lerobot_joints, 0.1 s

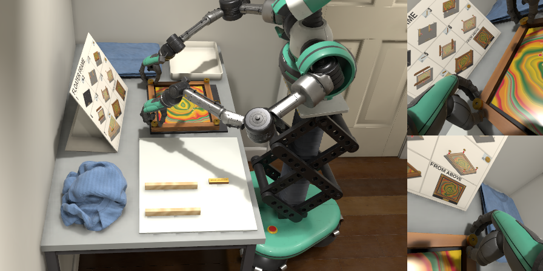R joints 81 46 -88 89 42 -70 80, 615 -245 49, -1 0 -100, 89 -46 -1, 30, tips 15 24 124, 24 68 125, 7 70 126, -10 40 59, -22 41 53. L joints 68 28 -68 80 51 -57 20, 614 48 48, -1 0 -100, -87 50 1, 29, tips 15 -24 124, 24 -69 126, 5 -69 125, -10 -40 61, -22 -40 55. Torso joints 236. Base. Camera 716 1655 1300, -14 -76 -63, -99 13 7
{"right_j1.pos": 80.8, "right_j2.pos": 46.0, "right_j3.pos": -87.8, "right_j4.pos": 88.6, "right_j5.pos": 41.6, "right_j6.pos": -70.5, "right_j7.pos": 80.4, "right_grip.pos": 32, "right_thumb_x.pos": 14.6, "right_thumb_y.pos": 23.7, "right_thumb_z.pos": 124.0, "right_index_x.pos": 23.9, "right_index_y.pos": 68.2, "right_index_z.pos": 125.4, "right_middle_x.pos": 6.6, "right_middle_y.pos": 69.8, "right_middle_z.pos": 125.8, "right_ring_x.pos": -9.6, "right_ring_y.pos": 40.1, "right_ring_z.pos": 59.1, "right_little_x.pos": -21.9, "right_little_y.pos": 41.0, "right_little_z.pos": 53.1, "left_j1.pos": 67.6, "left_j2.pos": 28.0, "left_j3.pos": -67.9, "left_j4.pos": 80.4, "left_j5.pos": 51.2, "left_j6.pos": -56.8, "left_j7.pos": 20.3, "left_grip.pos": 30, "left_thumb_x.pos": 15.2, "left_thumb_y.pos": -24.4, "left_thumb_z.pos": 123.9, "left_index_x.pos": 23.6, "left_index_y.pos": -68.7, "left_index_z.pos": 125.5, "left_middle_x.pos": 5.5, "left_middle_y.pos": -68.6, "left_middle_z.pos": 125.1, "left_ring_x.pos": -9.6, "left_ring_y.pos": -39.9, "left_ring_z.pos": 60.6, "left_little_x.pos": -21.7, "left_little_y.pos": -40.0, "left_little_z.pos": 54.5, "t1.pos": 235.8, "forward.pos": 0.0, "left.pos": 0.0, "turn_left.pos": 0.0}

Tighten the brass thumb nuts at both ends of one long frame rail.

{"right_j1.pos": 80.9, "right_j2.pos": 51.9, "right_j3.pos": -88.3, "right_j4.pos": 90.0, "right_j5.pos": 49.6, "right_j6.pos": -53.7, "right_j7.pos": 55.4, "right_grip.pos": 34, "right_thumb_x.pos": 14.6, "right_thumb_y.pos": 23.5, "right_thumb_z.pos": 125.0, "right_index_x.pos": 23.5, "right_index_y.pos": 70.2, "right_index_z.pos": 125.4, "right_middle_x.pos": 6.5, "right_middle_y.pos": 70.3, "right_middle_z.pos": 125.8, "right_ring_x.pos": -10.0, "right_ring_y.pos": 40.5, "right_ring_z.pos": 64.6, "right_little_x.pos": -21.8, "right_little_y.pos": 40.6, "right_little_z.pos": 55.7, "left_j1.pos": 66.3, "left_j2.pos": 24.6, "left_j3.pos": -67.9, "left_j4.pos": 82.7, "left_j5.pos": 34.1, "left_j6.pos": -67.7, "left_j7.pos": 49.6, "left_grip.pos": 32, "left_thumb_x.pos": 15.3, "left_thumb_y.pos": -23.8, "left_thumb_z.pos": 123.9, "left_index_x.pos": 23.5, "left_index_y.pos": -69.2, "left_index_z.pos": 125.6, "left_middle_x.pos": 6.4, "left_middle_y.pos": -69.8, "left_middle_z.pos": 125.1, "left_ring_x.pos": -9.6, "left_ring_y.pos": -40.0, "left_ring_z.pos": 63.4, "left_little_x.pos": -21.6, "left_little_y.pos": -40.1, "left_little_z.pos": 55.4, "t1.pos": 235.7, "forward.pos": 0.1, "left.pos": 0.0, "turn_left.pos": 0.0}
